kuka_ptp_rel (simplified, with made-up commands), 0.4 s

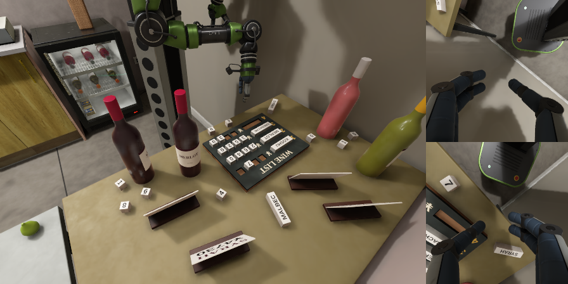R joints -36 -12 101 -32 -95 -80, 340 -83 923, -5 11 -99, -42 90 12, 37, tips 0 -28 146, 12 26 146, -12 26 146. L joints 7 -60 144 -3 -105 -7, 118 225 1045, 32 0 -95, -95 0 -32, 36, tips 0 27 145, 12 -26 146, -12 -26 146. Torso joints 831. Base. Camera 516 -819 1389, -28 64 -72, 92 40 -1

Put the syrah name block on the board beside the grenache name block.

R: PTP_REL {A1 -0.69, A2 10.98, A3 -18.05, A4 -1.56, A5 28.00, A6 -26.78}
R: GRIP(37.5)
L: PTP_REL {A1 -0.19, A2 -0.01, A3 0.01, A4 0.07, A5 0.00, A6 0.20}
L: GRIP(35.9)
